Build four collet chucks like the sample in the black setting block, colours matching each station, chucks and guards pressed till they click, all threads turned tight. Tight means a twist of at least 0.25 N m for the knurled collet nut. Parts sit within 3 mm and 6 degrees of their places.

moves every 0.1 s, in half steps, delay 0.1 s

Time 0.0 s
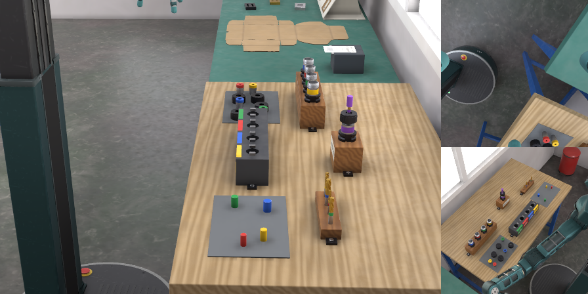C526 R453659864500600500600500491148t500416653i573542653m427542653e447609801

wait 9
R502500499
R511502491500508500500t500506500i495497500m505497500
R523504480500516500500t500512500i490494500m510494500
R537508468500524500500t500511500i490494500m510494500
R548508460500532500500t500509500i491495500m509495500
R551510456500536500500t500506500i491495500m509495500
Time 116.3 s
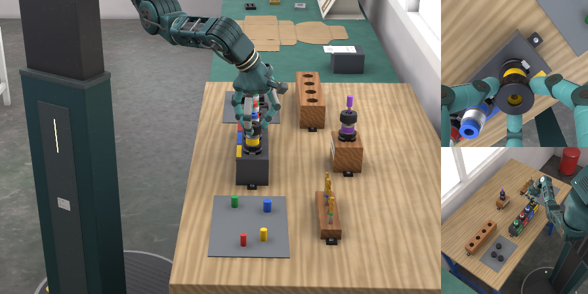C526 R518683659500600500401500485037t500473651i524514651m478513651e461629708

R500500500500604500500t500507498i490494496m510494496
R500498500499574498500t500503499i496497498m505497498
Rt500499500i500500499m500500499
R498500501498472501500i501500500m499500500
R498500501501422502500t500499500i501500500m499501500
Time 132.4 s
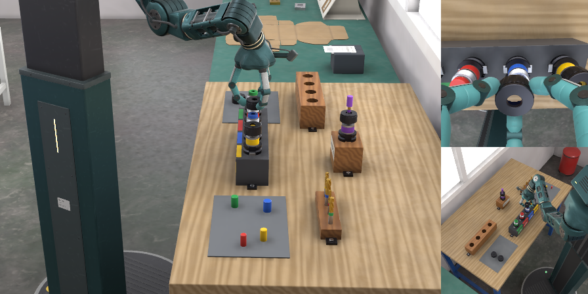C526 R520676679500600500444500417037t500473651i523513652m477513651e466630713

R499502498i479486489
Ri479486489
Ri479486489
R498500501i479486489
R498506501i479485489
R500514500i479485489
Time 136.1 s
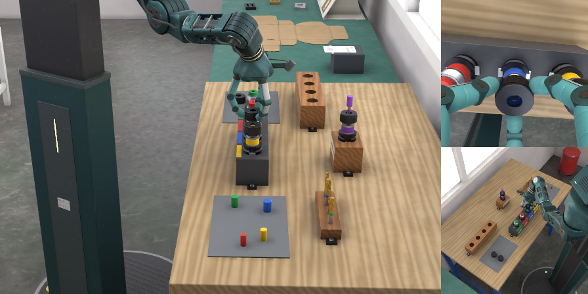C526 R519682678500600500451500413038t500472651i523513652m477513651e466628712

R500500500499606498500t500513495i483490492m517490492
R500498500499608498500t500511496i484491493m515491493
R500498500500608500500i485491493
R500498500500608500500t500510496i486492494m514492494
R500498500497606499500m513492494
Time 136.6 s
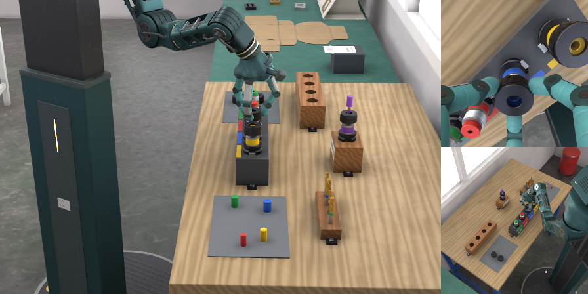C526 R519682678499600501401499488037t500473651i523513651m477513651e458641722

R500498500497594499500t500507498i491495497m509495497
R500498500499556498500t500502499i498499499m502499499
R500500500500506500500t500499500i501500500m499500500
R500500500499450503500t500499500
R500500500501410502500t500499500
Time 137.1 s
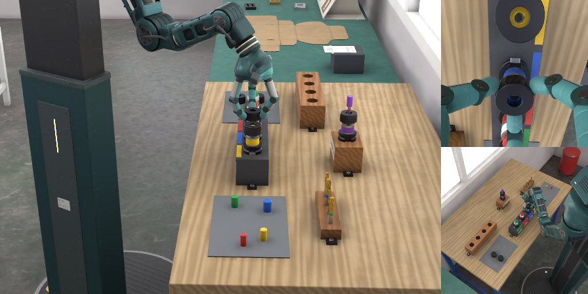C526 R520682678500600500412500548040t500471652i524514652m476514652e457645728

R500500500502394499500
R498502501502392499500
R500500500502392499500
R500500500502392499500
R500500500503392501500
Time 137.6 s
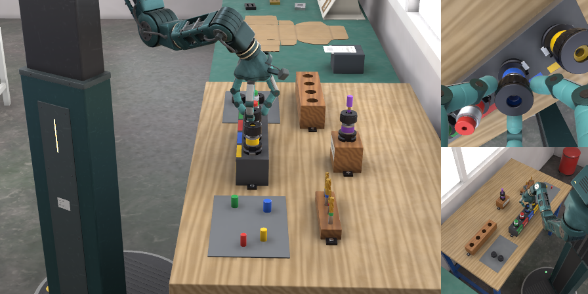C526 R519682678500600500409500458042t500470652i525514652m475514652e460638719

R500500500503404501500t500499500
R501498502502444499500t500508498i488493496m511494496
R501498502500494500500t500517494i478487490m521488490
R500498500498550501500t500521491i473484485m527485485
R500498500498590501500t500518492i476486486m524486487
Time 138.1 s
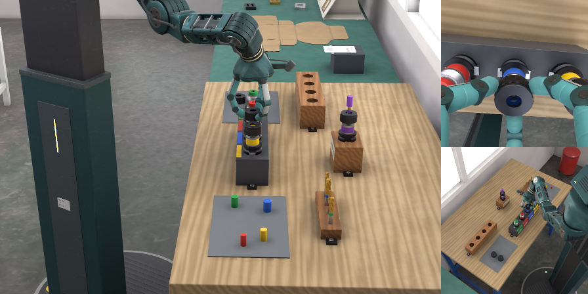C526 R519682678500600500451500413037t500472651i523513652m477513651e466628712

R499498503499606498500t500515494i480489490m520489490
R501498502499608498500t500512495i483490491m517490492
R501498502499608498500t500511496i485491493m515492493
R501498502499608498500t500510497i486492494m514492494
R500498500498608501500t500509497m513492494
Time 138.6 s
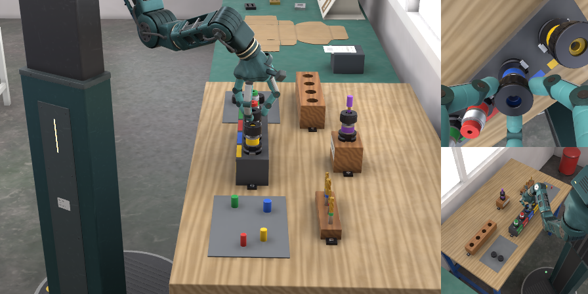C526 R519682678500600500401500488037t500472651i523513652m477513651e458641722

R501498502498594501500t500506498i491495497m509495497
R503498501497556499500t500502499i498499499m502499499
R502500499499508498500t500499500i500500499m499500500
R500500500500450500500i501500500m499501500
R500500500501410502500t500499500
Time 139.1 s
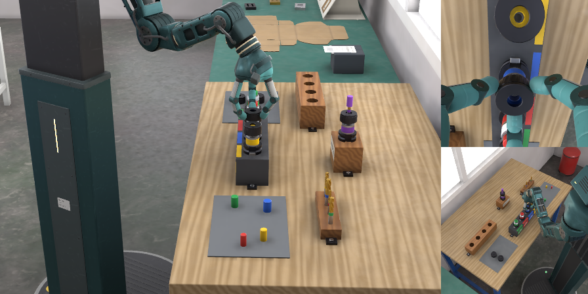C526 R520682679500600500412500548040t500471652i524514652m476514652e457645729

R500500500501394502500
R500502500500390500500
R499500498502392499500i499499499
R499500498502392499500
R502498499502392499500t500501500
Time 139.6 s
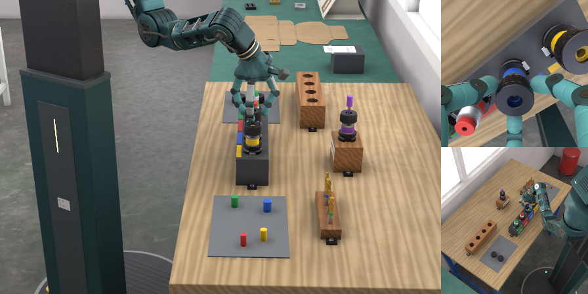C526 R519682678500600500409499458042t500470652i525515652m475514652e460638719

R501498502503406501500t500500501i499499500
R501498502501444502500t500508497i488493495m512493495
R500500500500494500500t500517493i477487489m522487489
R500500500500550500500t500519491i474485486m525486486
R500498500500590500500t500516494i478487489m522487489
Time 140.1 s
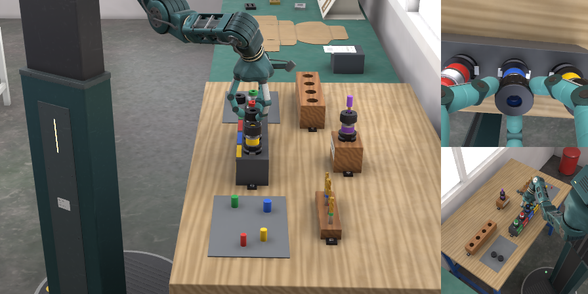C526 R519683678500600500451500413037t500473651i523513651m477513651e466628712

R500498500497606499500t500514494i480488490m520489490
R500498500497608499500t500513495i481489491m518489491
R500498500499608498500i482490492m517490492
R500498500499610498500t500512495
R500498500499608498500t500512496i483490492m516491493
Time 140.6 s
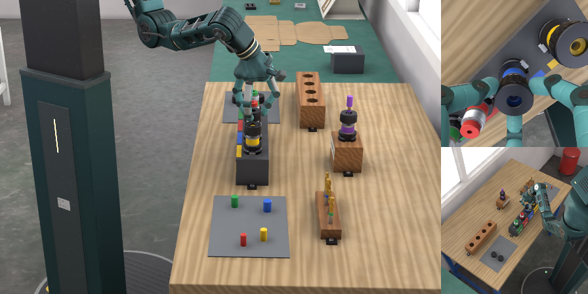C526 R519682678499600500401500487037t500473651i523513651m478513651e458641722

R500498500499594498500t500508497i489493495m511494495
R500498500498556501500t500502499i497498499m503498499
R500500500498508501500t500499500i501500500m499500500
R500500500500452500500t500499500
R500500500501410502500
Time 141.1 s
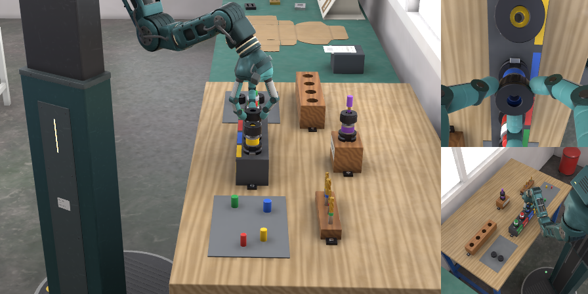C526 R520682679500600500412500548040t500471651i524514652m476514652e457645729

R500500500501394502500
R500502500502390499500
R500500500502390499500
R500500500503392501500
R500500500503392501500
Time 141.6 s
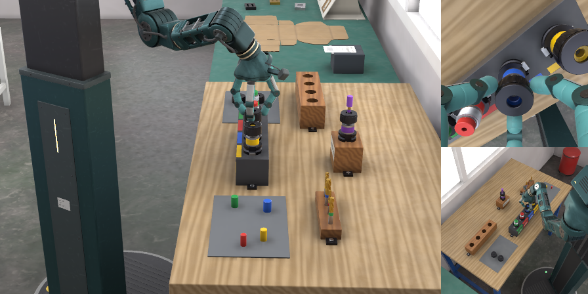C526 R519682678500600499409499458041t500471651i525514652m475514652e460638719

R500500500503404501500t500499501
R501498502503444501500t500509497i488493495m512493495
R499498503503478501500t500518493i477487488m523487488
Rt500522490i473484484m528484484
R499498503500500500500t500518492i476486487m525486487
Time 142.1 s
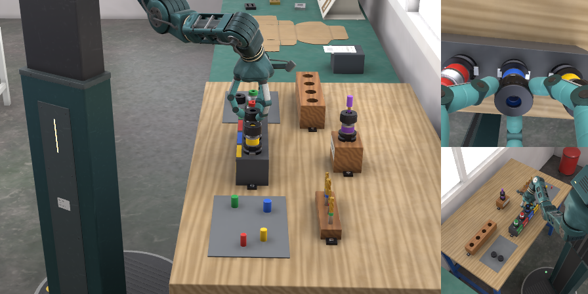C526 R520683678500600500454500411037t500472651i523513651m477513651e467628711

Rt500516493i478487488m522487488
Rt500515494i480489490m520488490
R499498503500514500500t500514495i481489491m519489491
R498498501500554500500t500513495i482490491
R498498501500590500500m518490491
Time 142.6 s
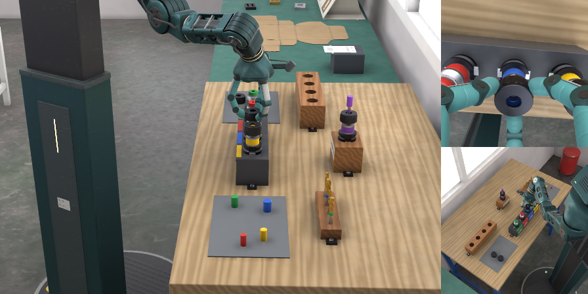C526 R520683678500600500451500413037t500472651i522513651m477513651e466628712

R499498503500606500500t500513495i483490492m518490492
R499500503499608498500t500512495m517490492
R501500502497608499500i484491492
R501498502498608501500t500512496i484491493
R501498502497608499500
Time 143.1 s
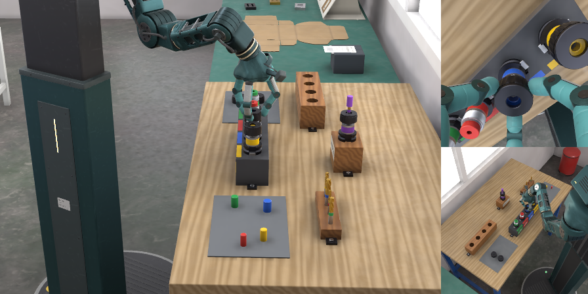C526 R519683678499600501401500487037t500472651i522513651m477513651e458641722

R501498502497596499500t500508498i489494496m511494496
R501498502497556499500t500502499i497498499m503498499
R502500499497508499500t500499500i500500499m499500500
R500500500500452500500i500500499
R500500500501410502500
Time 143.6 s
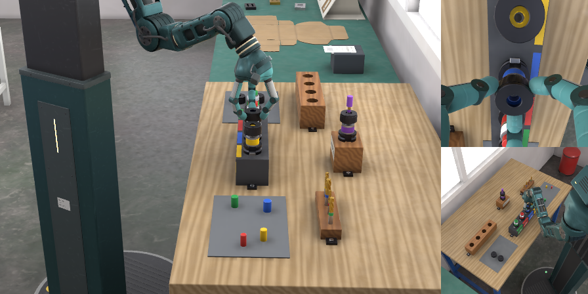C526 R519683678500600500412500548040t500471652i524514652m476514652e457645729

R501500497501394502500
R501500497500392500500
R500500500502392499500t500501499
R500500500502392499500
R500500500502392499500i498499500
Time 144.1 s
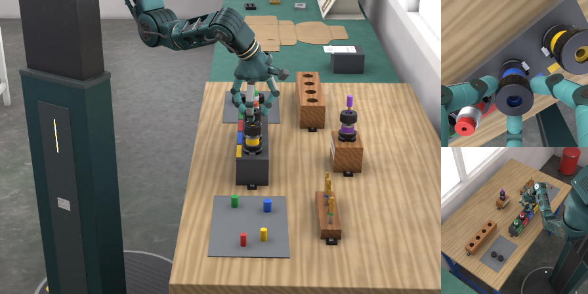C526 R519683678499600500409499458041t500471652i525514651m475514652e460638719

R500498500502404499500t500504499i494497498m507496498
R501498502500444500500t500515495i481489491m519489491
R501498502500494500500t500524489i470483482m530483481
R500498500500550500500t500523489i470483482m530483481
R500500500500590500500t500520491i474485485m527484484
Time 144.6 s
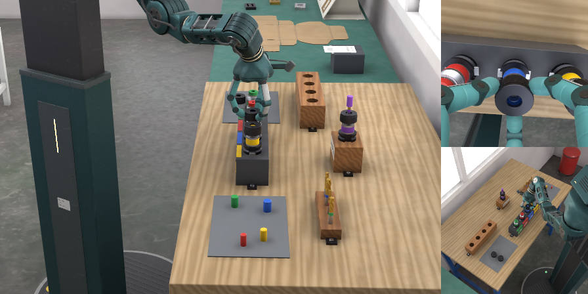C526 R519683678500600500451500413037t500473651i523513651m477513651e466629712

R500498500498606501500t500518492i477487487m525486486
R500498500498608501500t500517493i478487489m523487488
R500498500499610498500t500516493i479488489m522487488
R500498500499608498500t500515494i480488490m521488489
R500498500497608499500i480489490
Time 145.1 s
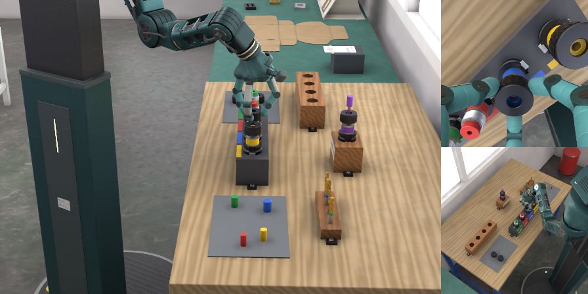C526 R519683678499600501401500488037t500473651i523513651m477513651e458641722

R501498502497594499500t500510497i487492494m514492494
R501498502499556498500t500502499i497498499m504498499
R500498500500508500500t500499500i501500500m499500500
R500500500501450502500
R500500500501410502500
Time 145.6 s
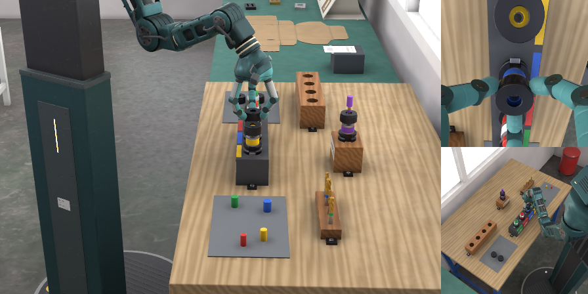C526 R519683678500600500412500548040t500471651i524514651m476514652e457645729

R500500500500394500500
R500502500500392500500
R500500500503392501500i498499499
R500500500503392501500t500501499
R500500500502390499500
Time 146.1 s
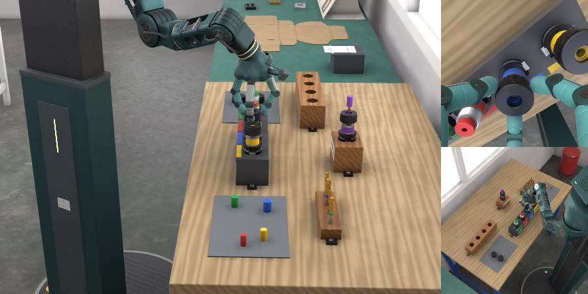C526 R519683678499600499409499458041t500471651i525514651m475514651e460638719

R500498500502404499500t500504499i494496498m507496498
R500498500502444499500t500514495i481489491m520489491
R500498500500494500500t500525490i469482482m531482481
R500498500498550501500t500525488i468481479m533481478
R500500500498590501500t500523489i471483482m530483481
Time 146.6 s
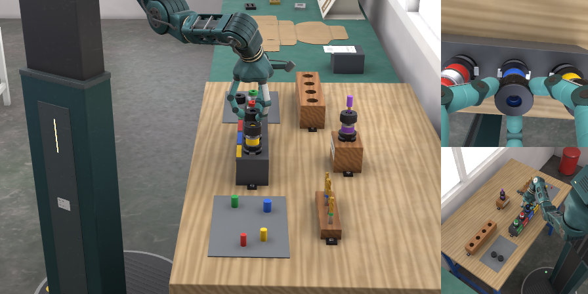C526 R519683678500600500451500413037t500473651i523513651m477513651e466629712

R500498500500606500500t500520491i474485485m527484484
R500498500499610498500t500517493i477487488m524486487
R500498500499608498500t500516494i478488489m523487488
R500498500499608498500t500515494i479488490m522487489
R500500500498606501500t500514494i480489490m521488489
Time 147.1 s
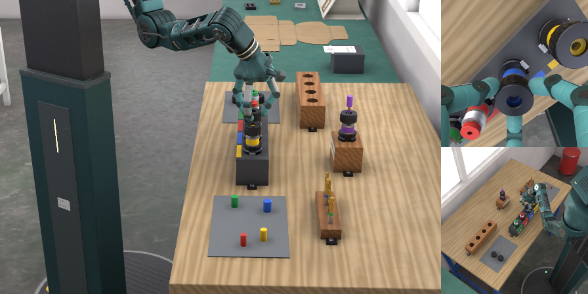C526 R519683678500600500401500488037t500473651i523513651m477513651e458641722

R501498502498594501500t500509497i487493495m514492494
R500498500499556498500t500502499i497498499m504498499
R500500500499508498500t500499500i501500500m499500500
R500500500501450502500
R500500500501410502500
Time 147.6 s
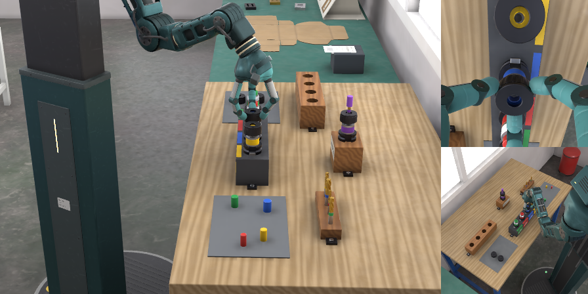C526 R520683678501600500412501548040t500472651i524514652m476514652e457645729

R500502500500394500500
R500502500500392500500
R500500500503392501500
R500498500503392501500
R500500500502392499500
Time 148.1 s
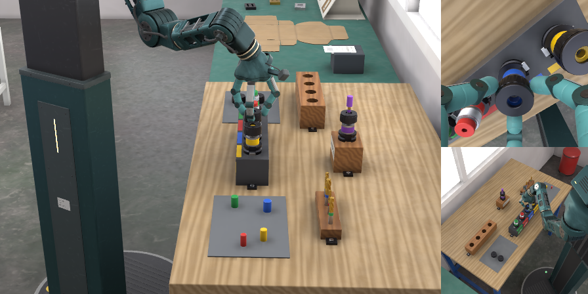C526 R520683678499600499409499458041t500471651i525514652m475514652e460638719

R500500500502404499500t500503499i494496498m506496498
R500498500503444501500t500513496i482490492m518489492
R500498500501492502500t500522491i472484484m528484484
R500498500500550500500i472484484m528484484
R500498500497592499500t500518492i475486486m525486486
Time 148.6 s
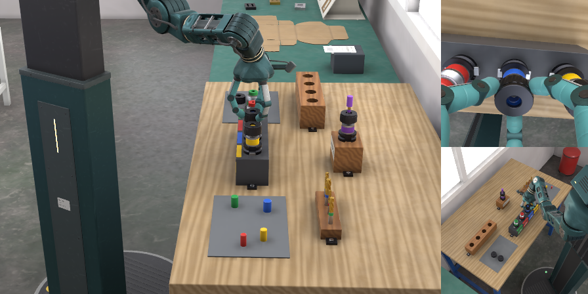C526 R520683678500600500451500413037t500473651i523513651m477513651e467628712

R498498501497606499500t500515494i479488489m522487489
R500498500499608498500t500513495i481489491m519489491
R500498500500608500500t500512495i483490492m517490492
R500498500500608500500t500511496i484491493m516491493
R500498500497608499500t500510496i485491493m515491493
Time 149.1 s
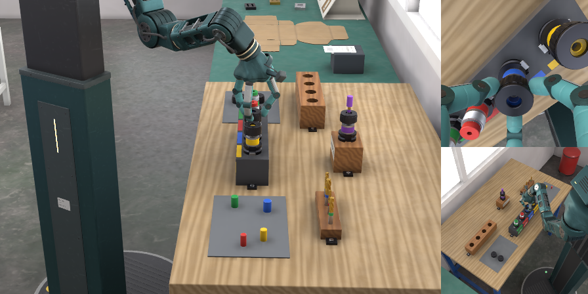C526 R519683678499600501401499488037t500473651i523513651m477513651e458641722

R501498502497594499500t500507498i490494496m510494496
R501498502499556498500t500502499i498499499m503499499
R500498500500506500500t500499500i501500500m499500500
R500500500501450502500t500499500m499501500
R500500500501410502500
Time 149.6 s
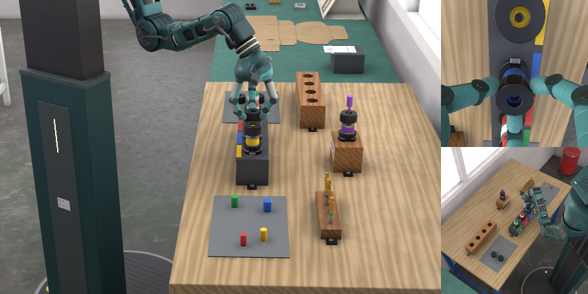C526 R520683678500600500412500548040t500472651i525514652m476514652e457645729

R498500501500394500500
R498502501502392499500
R500502500502392499500
R502500499502392499500
R500498500500392500500
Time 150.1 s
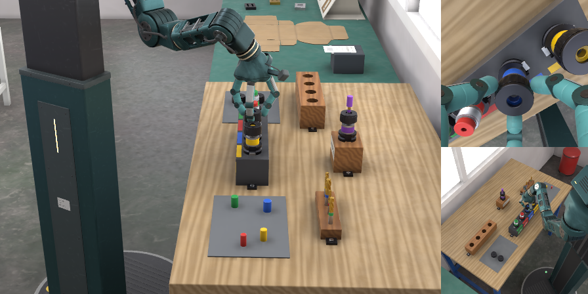C526 R519683678500600500409500458042t500471652i525514652m475514652e460638719

R500498500502406499500t500499500
R500498500503446501500t500508498i489494496m511494496
R500498500501480502500t500516494i479488490m521488490
Rt500520492i474485486m526485486
Rt500517493i477487488m523487488
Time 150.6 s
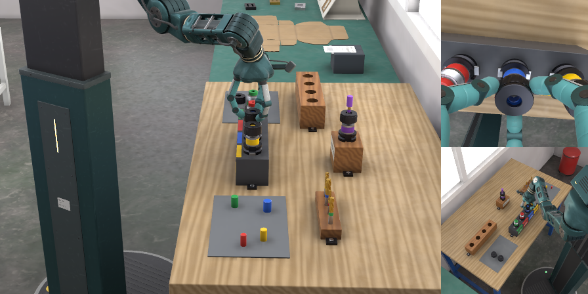C526 R519683678500600500454500411038t500473651i523514651m477513651e467627711

Rt500514494i480489490m519489490
Rt500511495i483490492m517491492
R500498500500514500500t500509497i486492494m514492494
R500500500499554498500t500508497i487493494m513493494
R500500500497590499500
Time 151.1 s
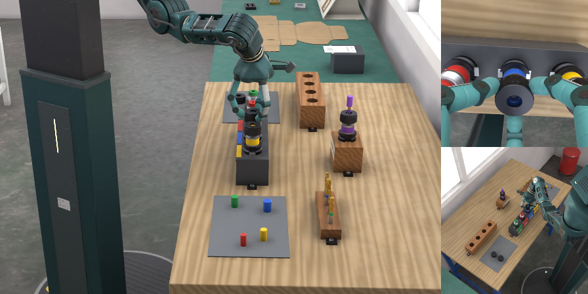C526 R520683678499600500446500416037t500473651i523513651m477513652e467628711

R500500500498604501500i487493495m513493495
R500500500500608500500
R500500500499608498500
R500500500497608499500
R498500501497608499500
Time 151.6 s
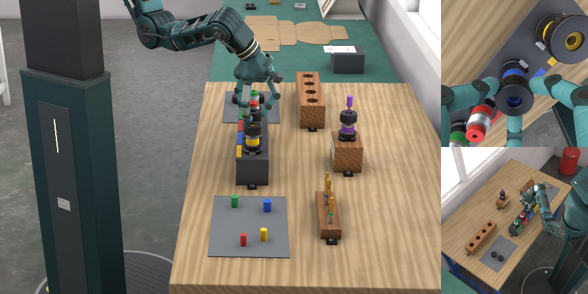C526 R519683678499600501400499498038t500473651i523513652m477513652e458641722

R500498500499594498500t500505498i492496497m508495497
R500500500499556498500t500501499i498499499m502499499
R500500500500508500500t500499500i501500500m499500500
R500500500501450502500t500499500i501501500m499501500
R500500500501410502500t500499500
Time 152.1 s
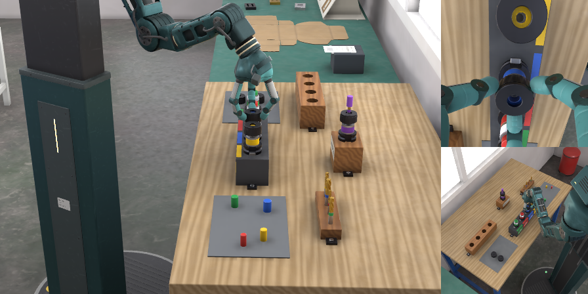C526 R519683678500600500410500544041t500471651i525514652m475514652e457645729

R500500500500394500500
R500500500500392500500
R500500500502392499500
R500500500502390499500
R500500500503392501500t500501500
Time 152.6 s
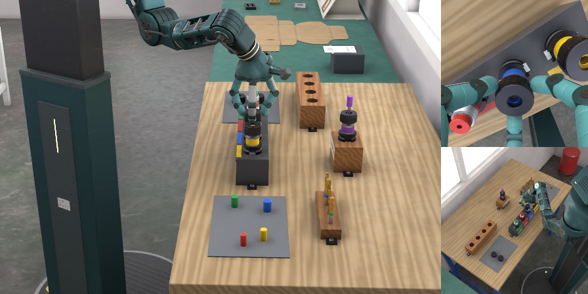C526 R519683678500600499414499449042t500470651i525515652m475515652e460638719

R500498500503406501500t500501501i499499500
R500498500502444499500t500504499i492496497m508496497
R500498500500492500500t500514495i481489491m519489491
R500500500500550500500t500520491i473485485m527484485
R500498500500590500500t500518492i476486487m524486487
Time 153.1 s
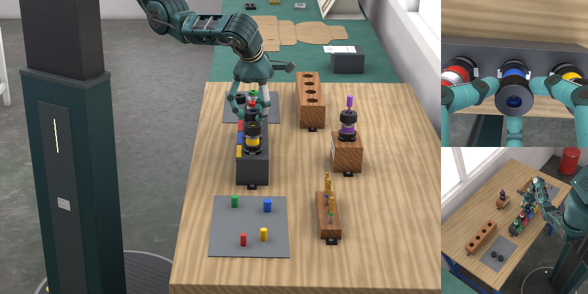C526 R520683678500600500447500415037t500473651i523513651m477514651e466628712

R498498501500606500500t500515494i479488490m522487489
R498498501497608499500t500513495i481489491m520489491
R498498501497608499500t500512495i483490492m518489491
R498498501499608498500t500511496i484491493m517490493
R500498500499608498500t500510496m516491493
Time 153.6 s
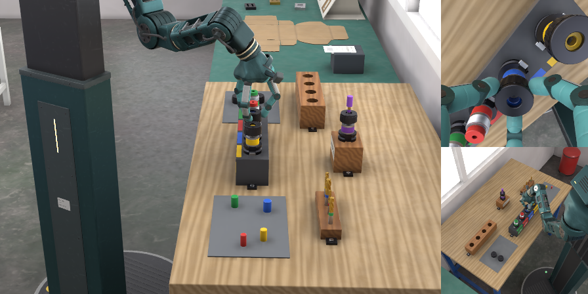C526 R519683678500600500400500498037t500473651i523513651m477513651e458641722

R501498502497594499500t500507498i490494496m511494496
R501498502497556499500t500502499i497499499m503498499
R500498500500508500500t500499500i501500500m499500500
R500500500501452502500t500499500
R500500500501410502500
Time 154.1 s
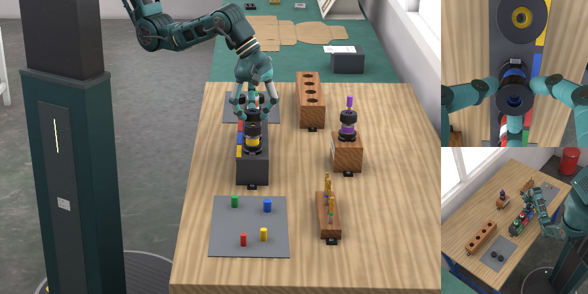C526 R519683678500600500410500544041t500471651i525514652m475514652e457645729

R500500500500394500500
R500500500502392499500
R500500500502392499500
R500500500502392499500
R500500500500392500500t500501499
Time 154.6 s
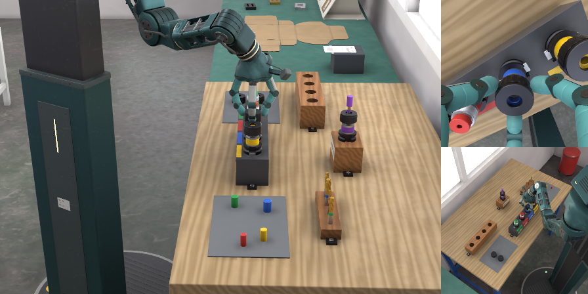C526 R519683678500600500414500449041t500471652i525514652m475514652e460638719

R500498500502406499500t500499500
R500498500503444501500t500508498i489494496m511494496
R500498500501492502500t500516494i479488490m521488490
R500500500498550501500t500522491i472484484m528484484
R500500500497592499500t500519492i475486486m525486486
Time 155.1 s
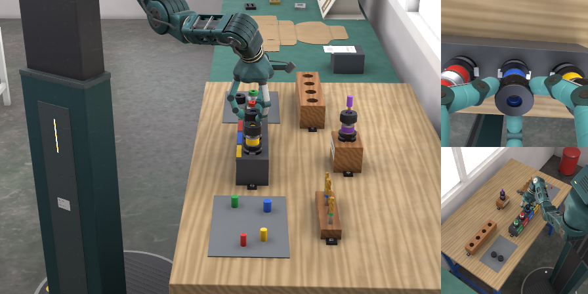C526 R520683678499600500447500415037t500473651i523513651m477513651e466628712

R500498500499606498500t500515494i479488489m522488489
R500498500499608498500t500513495i481489491m519489491
R500498500500608500500t500511496i483491493m517491493
R500498500500608500500t500510496i485491493m515491493
R498500501497608499500t500509497i486492494m514492494
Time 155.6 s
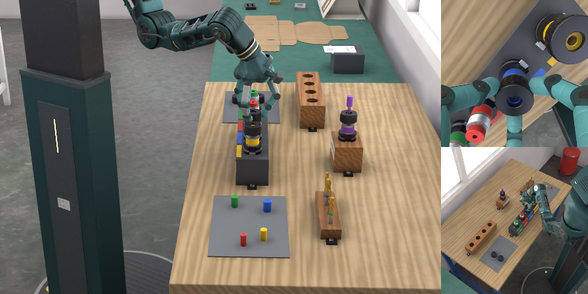C526 R519683678499600501400499498037t500473651i523513652m477513652e458641722

R500498500497594499500t500506498i491495496m510495496
R500498500499556498500t500502499i498499499m502499499
R500500500500508500500t500499500i501500500m499500500
R500500500499450503500t500499500m499501500
R498500501501410502500t500499500i501500500
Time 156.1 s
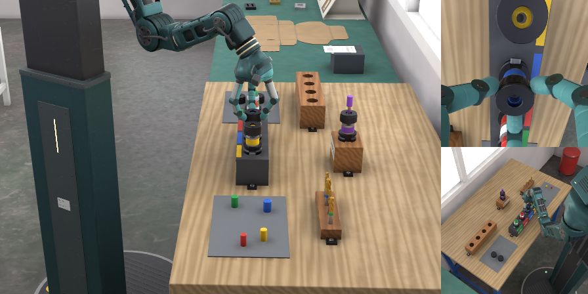C526 R520683678500600500410500543041t500472651i525514652m475514652e457645729

R498500501502394499500
R500500500502392499500
R500500500500392500500
R500500500502392499500
R500500500502392499500
